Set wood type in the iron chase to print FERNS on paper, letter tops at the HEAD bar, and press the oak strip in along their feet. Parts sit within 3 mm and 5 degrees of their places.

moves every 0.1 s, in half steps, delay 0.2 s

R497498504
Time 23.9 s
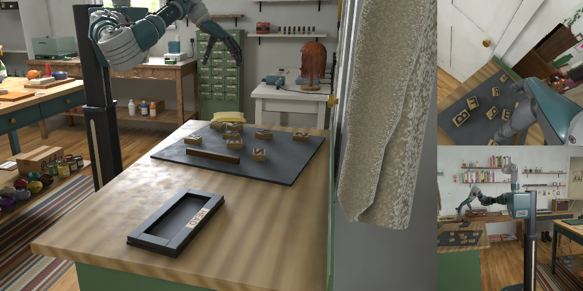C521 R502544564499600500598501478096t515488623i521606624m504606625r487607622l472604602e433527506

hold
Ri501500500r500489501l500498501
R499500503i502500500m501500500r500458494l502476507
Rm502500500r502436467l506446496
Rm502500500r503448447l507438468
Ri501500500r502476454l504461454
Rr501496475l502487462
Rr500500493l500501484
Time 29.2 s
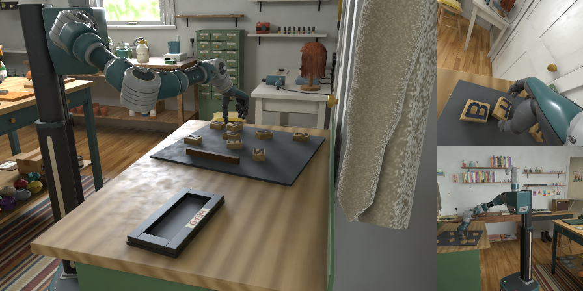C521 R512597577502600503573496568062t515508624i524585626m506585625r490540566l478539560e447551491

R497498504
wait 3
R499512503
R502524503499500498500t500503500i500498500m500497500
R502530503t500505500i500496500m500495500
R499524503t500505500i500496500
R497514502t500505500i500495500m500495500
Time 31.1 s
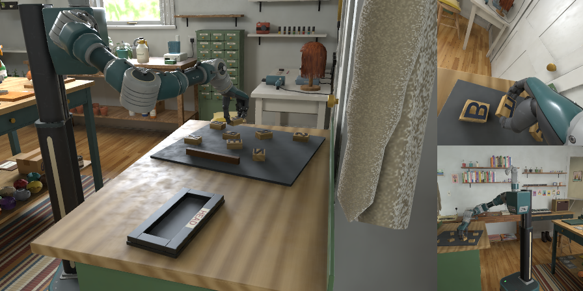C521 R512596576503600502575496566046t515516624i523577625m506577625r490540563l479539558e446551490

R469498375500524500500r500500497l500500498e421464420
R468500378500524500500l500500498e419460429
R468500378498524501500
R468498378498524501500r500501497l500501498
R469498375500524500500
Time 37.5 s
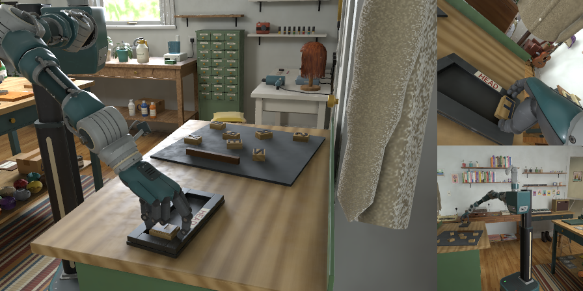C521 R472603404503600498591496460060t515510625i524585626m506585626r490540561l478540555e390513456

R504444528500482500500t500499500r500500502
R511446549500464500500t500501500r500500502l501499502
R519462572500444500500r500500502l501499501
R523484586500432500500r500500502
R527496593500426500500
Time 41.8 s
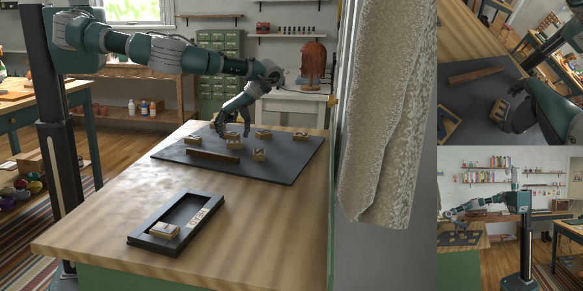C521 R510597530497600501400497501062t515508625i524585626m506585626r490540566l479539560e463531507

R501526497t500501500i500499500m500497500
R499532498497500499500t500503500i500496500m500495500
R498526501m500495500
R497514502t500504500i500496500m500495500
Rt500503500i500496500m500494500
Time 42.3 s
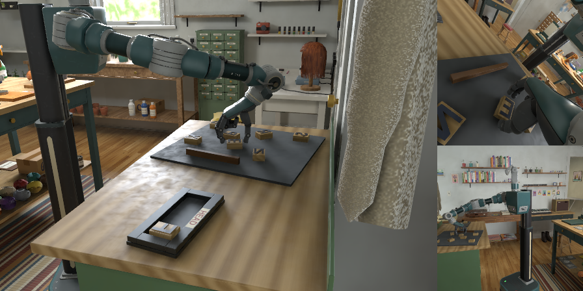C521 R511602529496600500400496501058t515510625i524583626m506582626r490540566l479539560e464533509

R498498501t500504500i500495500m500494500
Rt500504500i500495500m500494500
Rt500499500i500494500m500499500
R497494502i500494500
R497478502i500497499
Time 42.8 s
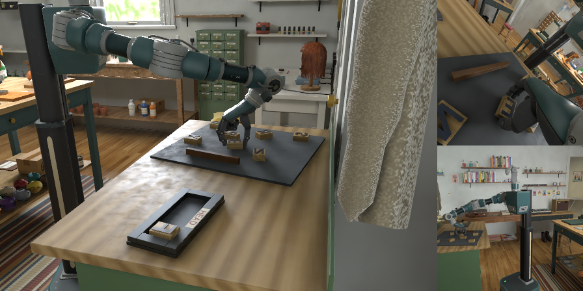C521 R511604529497600499400497501048t516513625i524577626m506575626r490540566l479539560e464534510

R496458500500502500500t500509499i500498499m500495499l500500499
R491440484500514500500t501517498i499496499m500492498r500500497l500500497
R485434465500530500500t501521497i499493499m500491497l501500497
R479452443502550499500t501519497i499492499m500491497r500500497e471478432
R476478429503566501500t501519497i499490498m500489497r500500497l501501497
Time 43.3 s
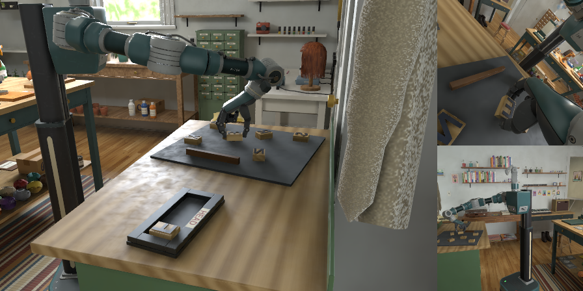C521 R510595527497600500400497507046t515514624i524574625m506574626r490540564l479539558e463531506

R473494419501574502500
R472498417500576500500r500500497
R472500417500576500500r500501497l500500498
R472498417500576500500e430496429
R472498417500576500500r500501497l500500498e423492433
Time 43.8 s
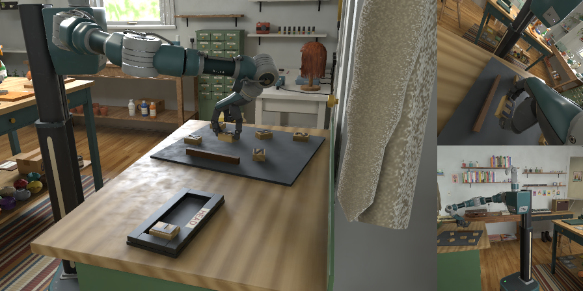C521 R504590507497600502422497563045t516514624i523574625m507574625r490540560l479540554e450529486

R472498417502576499500e421490437
R472498417502574499500
R472498417500574500500r500501499l500501499
R472498417500574500500
R472498417502576499500
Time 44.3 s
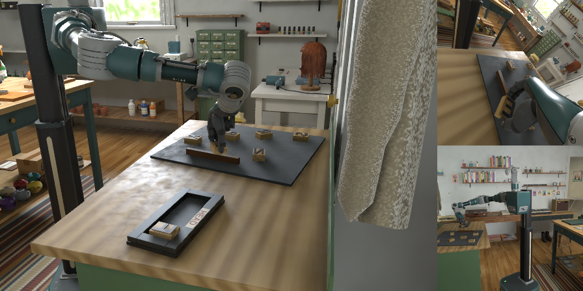C521 R497590485499600503480496598045t516514624i523574625m507574625r490541557l479540552e430527468

R470498418501576497500m499490497r499501499l500501499
R470498418499576498500
R473496419500574500500
R473498419500574500500
R473498419500574500500
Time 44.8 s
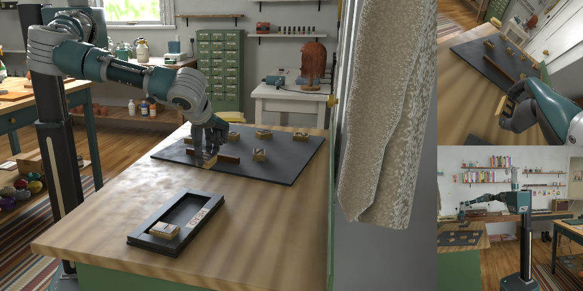C521 R490590463501600503547497588045t516514624i523574625m506574625r490542556l478542551e407522458

R472498417499576498500
R472498417499576498500
R470498418500576500500
R473498419500574500500e462484498
R473498419499574498500
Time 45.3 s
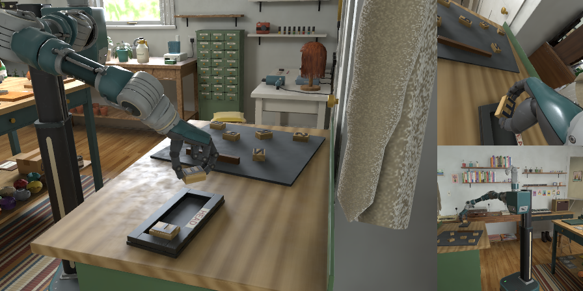C521 R483590441503600502592497539045t516514624i523574625m506574625r490542556l478542551e391514456

R475498422499574498500
R474500425500572500500
R480506440500560500500
R487514457498546501500
R494522476499526503500
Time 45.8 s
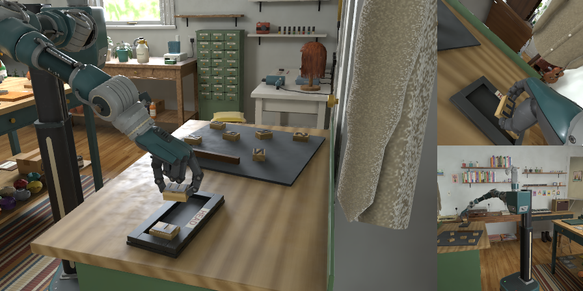C521 R477590420504600500597497475045t516514624i523574625m506574625r490542556l478542551e383509456

R497522490499510503500
R497516499
R497510504
hold
hold
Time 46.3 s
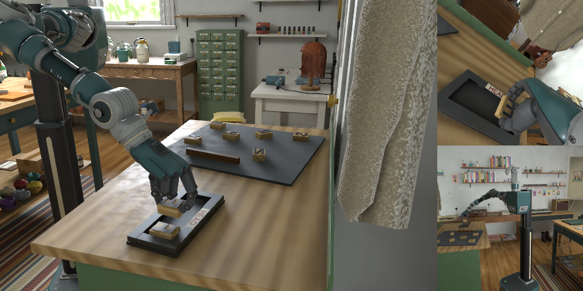C521 R475595415502600499592498460045t516514624i523574625m506574625r490542556l478542551e386508456

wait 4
R498498505
hold
hold
hold
R500498504497500502500
R502498503492500502500
R502500503489500504500
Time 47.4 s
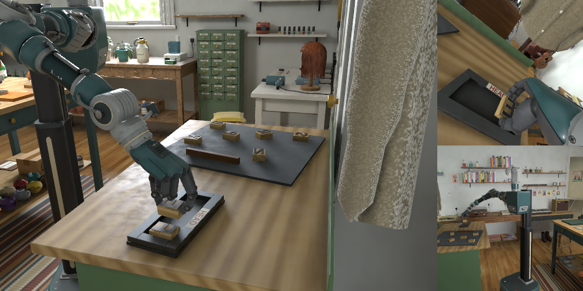C521 R475596415502600499592498460045t516514624i523574625m506574625r490542556l478542551e386509456

R501498502489500504500
R499500503491498505500t500519497i500492499r500501500
R500500504492498502500
R500508504494500501500
R497514504
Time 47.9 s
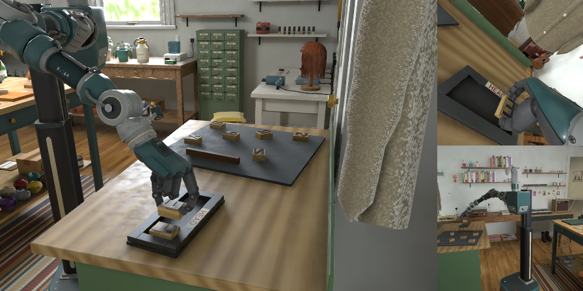C521 R476596414498600491592498461045t515514624i524574625m506574625r490543556l478542551e387508456

R497522504
R497522504
R499518503
R500512500
R501506497
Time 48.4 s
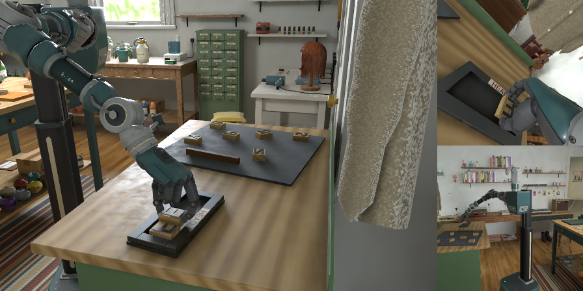C521 R476601414498599489592498461045t515514624i524574625m506574625r490543556l478542551e389510456

R501500497
R501498497
Rt500514498i499493499m500492498
R500500500500500500500t500505500i500498500m500497500
Rt499500500i500501500m500501500
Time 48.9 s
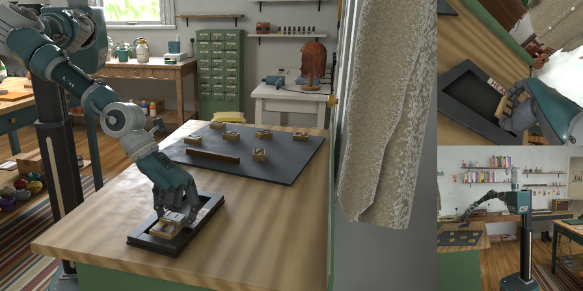C521 R476602413498599489592498461045t515513624i524573625m506573625r490543556l478542551e390511456

R499500503t499500500i500502500m500502500
Rt499500500i500503500m500503500
Rt500499500i500504500m500503500
Rt500496500i500509500m500508500r500499501l500499501
Rt500494500i500513500m500510500r500500503
Ri500512500r500499505l501498505
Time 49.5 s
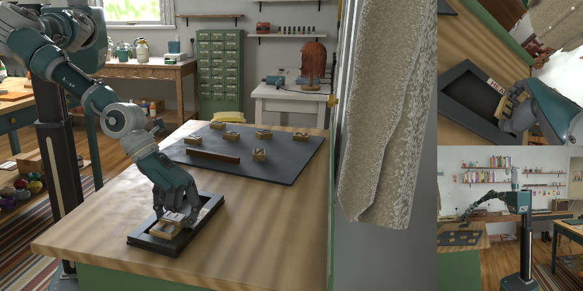C521 R477603413498599489592498461051t515510625i524575625m506576626r490543556l478542551e390512456

Rt500499500i500509500m500504500r500497505l501499504
R498494505t500501500i500501500r500498506l501499506
R498474505i500497500r500500503
R503454517500498500500t500502500i500496500r500501503l500499504
R515444547500492500500i500497500r500500502l500500502
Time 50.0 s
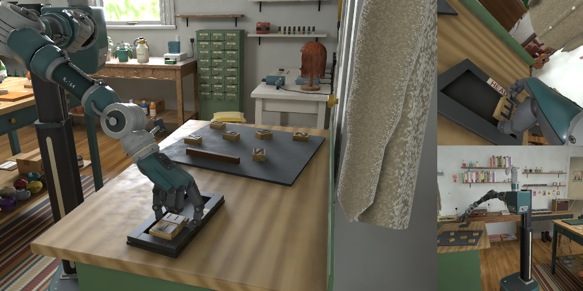C521 R477603413497599489592498461066t515507625i524590625m506585626r490540562l479540556e390512456

R530450582500486500500t500501500
R542470607500482500500
R546490619500480500500
R549500624500480500500
R549500624500480500500
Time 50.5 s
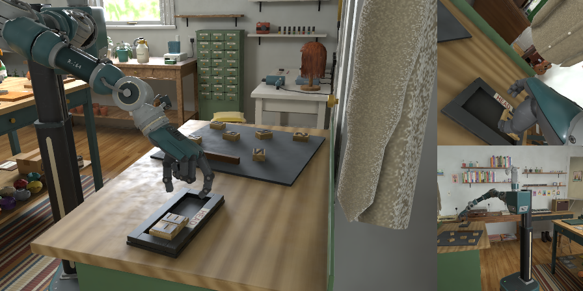C521 R483592426498599489595498469062t515508625i524585625m506585626r490541566l478539559e387508456

R549498624500480500500
R548498622500480500500
R548500622500478500500
R548500622502478499500
R548498622502480499500
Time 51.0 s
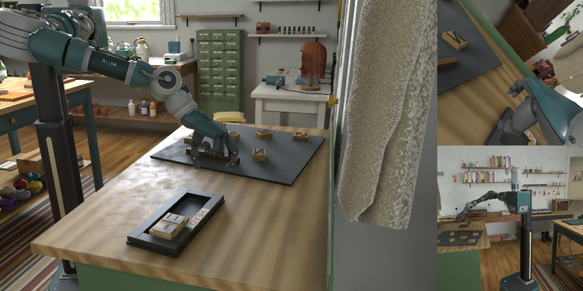C521 R496592458500599488599498487062t515508625i524585625m506585626r490541566l478539560e394515456

R548498622500480500500
R548498622500478500500
R548500622500480500500e570544527
R547498620499480498500
R548498622499480498500
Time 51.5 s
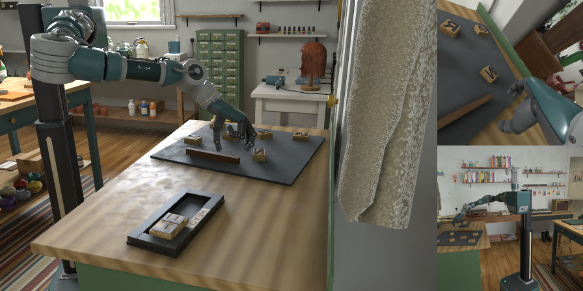C521 R510592489502599489600498506062t515508625i524585625m506585626r490541566l478539560e409528460

R545498621500478500500
R548498622500478500500
R548498622500480500500
R547498620500480500500
R546498619502480499500e570518568
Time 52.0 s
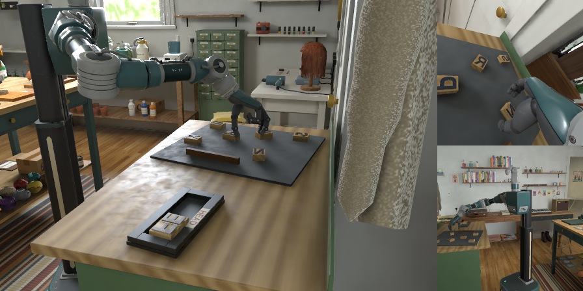C521 R523592520504599489597498525062t515508625i524585625m506585626r490541566l478539560e430538471

R541502610502482499500
R533512592504484500500
R523522565510488501500
R513524532513494502500
R503520510514498504500
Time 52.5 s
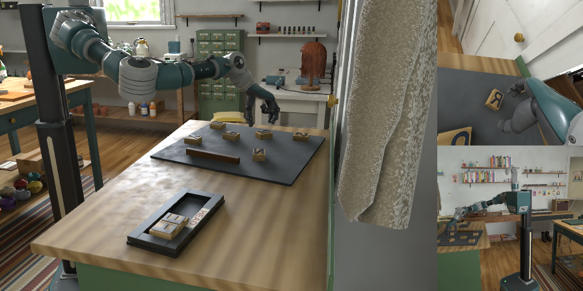C521 R535593549505600492591498540062t515508625i524585625m506585626r490541566l478539560e448544488

R499514503
R498506501505500502500
R497502504
hold
hold
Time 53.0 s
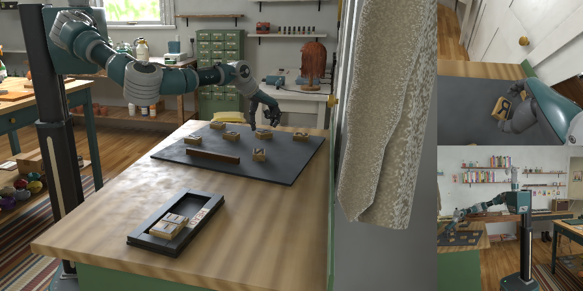C521 R537598553503600501590497543062t515508625i524585625m506585626r490541566l478539560e449547491

R498498501
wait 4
R497498499
hold
hold
hold
R499512503
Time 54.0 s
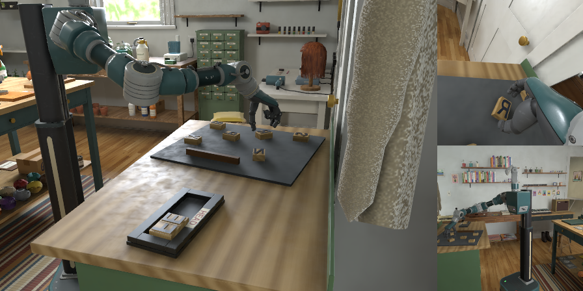C521 R537598553503600501590497543062t515508625i524585625m506585626r490541566l478539560e448547491

R501524502501500497500t500502500i500497500m500497500
R500528500t500504500i500495500m500495500
R498524501i500495500m500495500
Rt500504500i500495500m500495500
R497504502t500504500i500495500m500495500
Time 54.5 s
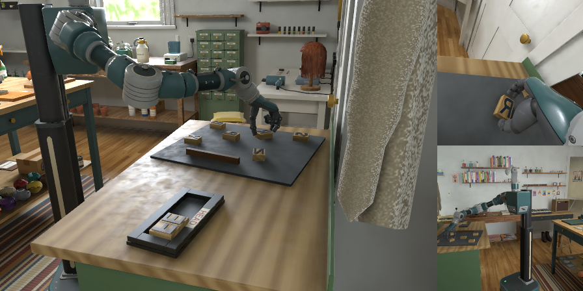C521 R538602553504600502590496543057t515511625i524582625m506582626r490541566l478539560e448549491

Ri500495500m500494500
Rt499504500i500495500m500494500
R498496501t499500500i500499500m500499500
R498478501t500507499i499498500m500498499r500500499l501500499
R496456497t501515498i499495499m500495498r500500497l501500497
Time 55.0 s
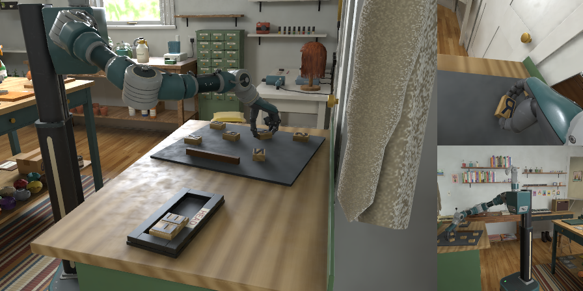C521 R538604553504600502590496543048t515513625i524576626m506576626r490541566l478539560e448550492

R484436472500506500500t502519497i499492499m500492498
R469432441500512500500t501517497r500500497
R455454408500518500500t501518497i499490498m500490497r500500497l501500498e448466428
R446482388500520500500l501500498
R444498380500522500500r500500497l500500498
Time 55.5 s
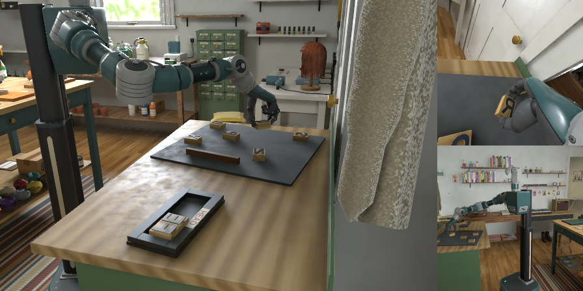C521 R534591544504600501593495538045t515516624i524576626m506576625r490540562l479539557e445545486

R444500380501522502500l500500498
R444500380499524503500r500501497l500500498
R446498379498524501500
R444498380500522500500r500501498l500501498
R444498380500522500500
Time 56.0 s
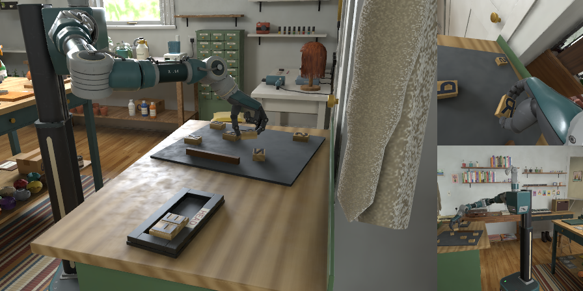C521 R519591513504600501598496518045t515516624i523575625m507575625r490541558l479539553e424537467

R444500380500522500500
R445500382500522500500r500501499l500501499
R444498380498524501500
R444498380498524501500
R444498380500522500500
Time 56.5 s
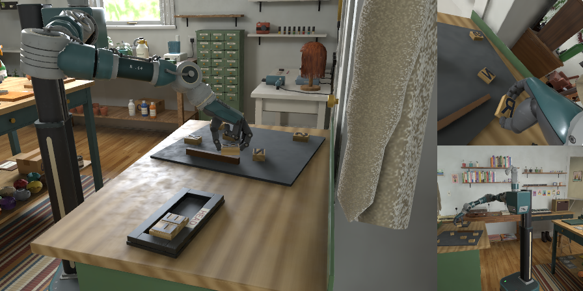C521 R505591481504600500600496498045t515516624i523575625m507575625r490542557l478541551e404524458

R444498380500522500500
R446498379500524500500
R444500380498524501500
R445498382498522501500e475480500
R446498388500522500500
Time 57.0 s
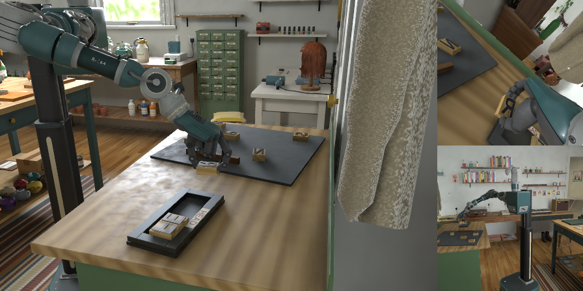C521 R491591449504600499597496476045t515516624i523575625m507575625r490542556l478541551e390510456

R454504402500520500500
R461514423498516501500
R477520455
R490524483498504501500
R497518499
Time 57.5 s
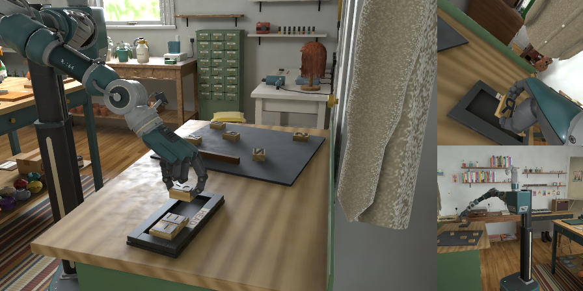C521 R479592423503600498592496461045t515516624i523575625m507575625r490542556l478541551e385506456

R499510503
hold
hold
hold
hold
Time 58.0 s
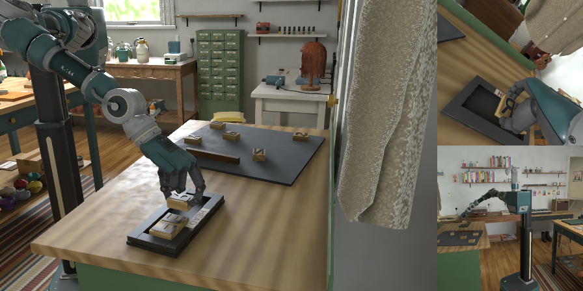C521 R479596422503600498591497460045t515516624i523575625m507575625r490542556l478541551e387507456

hold
R498498508
hold
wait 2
R499508503504500500500
R499518503
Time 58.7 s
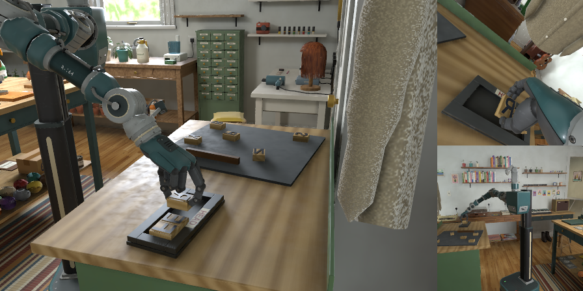C521 R479596422503600498592497460045t515516624i523575625m507575625r490542556l478541551e387507456

R499524503504500500500
R497522504
R499518503
R499512503
R501506497
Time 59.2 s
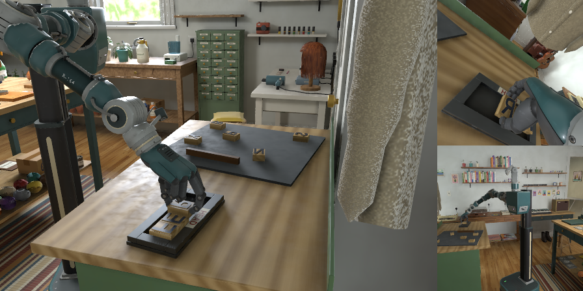C521 R479601422503600501591498460045t515516624i523575625m507575625r490542556l478541551e388509456

R502500495
R501498497
R500498500t501514498i500493499m499493499r500501499
Rt500505500i500498500m500498500r500501500
R499500503t500499500i500501500m500501500r500499500
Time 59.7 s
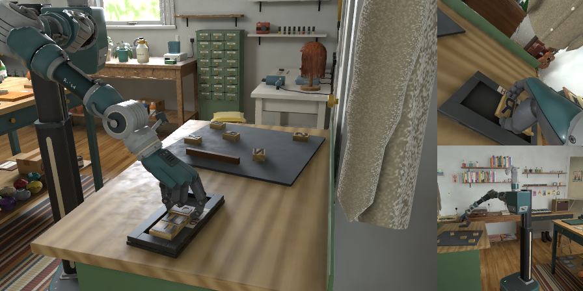C521 R479603421503600501592498460045t515516624i523575625m507575625r490542556l478541551e390511456

Rt500499500i500502500m500502500r500499500
Rt500499500i500502500m500502500
Rt500499500i500503500m500503500
Rt500495500i500506500m500507500r500500502l500499501
Rt500494500i500507500m500510500r500499504l501498503
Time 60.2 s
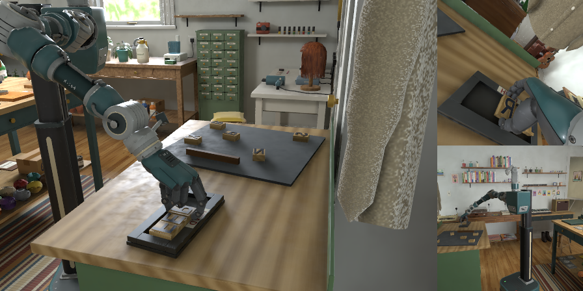C521 R479603421503600501592498460050t516513625i524577625m506577625r491542556l478541551e390511456

Rt500496500m500510500r500499503l501498505
Ri500503500r500499506
R498494505t499499500m500501500
R497476506m500497500r499500504l500500502
R500458512500502500500l500500502
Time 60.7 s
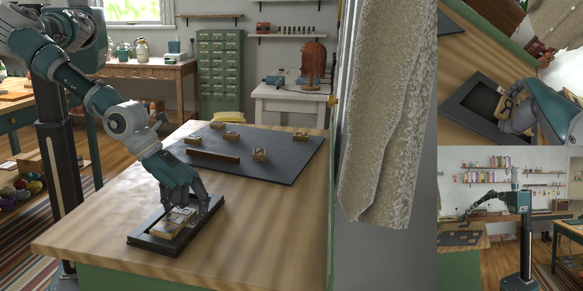C521 R480603420503600501592498460063t515509625i524585625m507589625r491540562l479539556e390511456

R510448531500510500500r500500502
R524448551500520500500r500500502l500500502
R536460569500528500500
R544480583500536500500
R551494595500540500500
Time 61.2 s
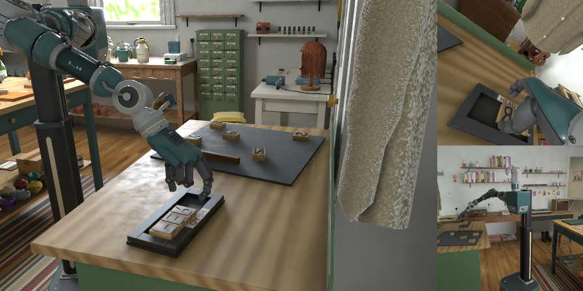C521 R483592427503600500587498451062t515508625i524585625m507585625r490540566l478539559e388507456

R559498605500544500500
R563498612499548498500
R565500615499550498500
R563500616500550500500
R561500617503548501500e617580549
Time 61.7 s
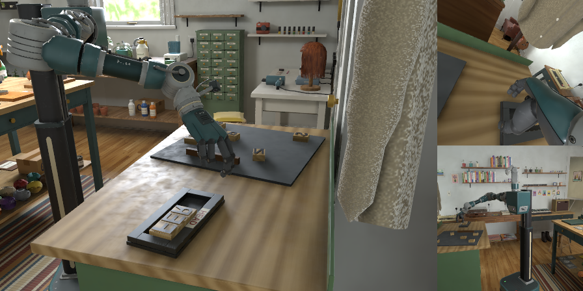C521 R498591453503600499563497422062t515508625i524585625m507585625r490540566l478539559e399519457

R561500617501548502500e623566564
R562500614501548502500e626560581
R560500615501548502500
R559500614500548500500
R556502608498546501500
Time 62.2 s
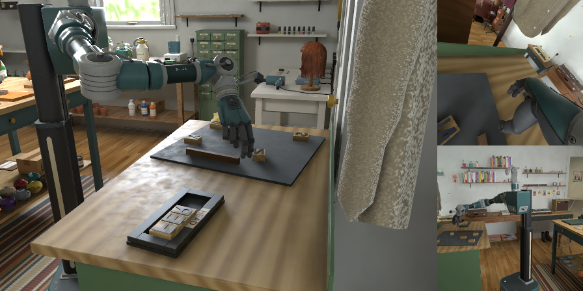C521 R515591482502600499524498403062t515508625i524585625m507585625r490540566l478539559e429538470

R546512591499538503500
R534520568499530503500
R516524537498516501500
R504522516498506501500
R497516504
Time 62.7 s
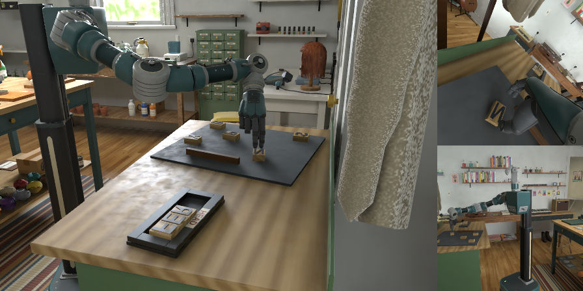C521 R528594505500600497489497401062t515508625i524585625m507585625r490540566l478539559e453546497

R499508503
R499502503
hold
hold
hold
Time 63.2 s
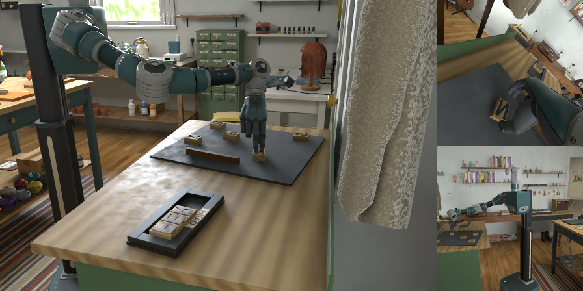C521 R529597505500600497488497401062t515508625i524585625m507585625r490540566l478539559e455548500

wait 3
R497500499
hold
R497498499
hold
hold
R497512504498498501500
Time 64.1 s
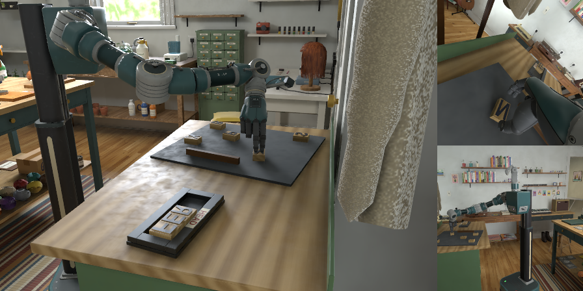C521 R529597505500600497489497401062t515508625i524585625m507585625r490540566l478539559e454548500

R498524505t500502500i500497500m500497500
R498530505t500504500i500495500m500495500e503506510
R497526504i500495500m500495500
R497516504t500504500i500495500m500495500
Rt500504500i500495500m500495500
